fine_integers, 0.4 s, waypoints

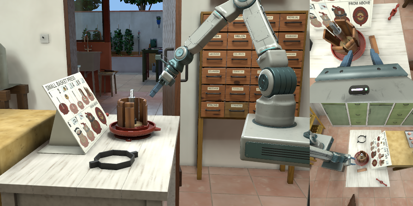R 596 -105 177, 61 17 -77, 27 -96 1, 54. Base. Camera 102 1340 456, 31 -93 -21, -95 -32 0
59620,-10452,17725,-28536,-4037,-10219,5361,0,0,0

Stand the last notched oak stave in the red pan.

65610,-15875,15532,-29973,-5059,-5767,5361,21,0,-1
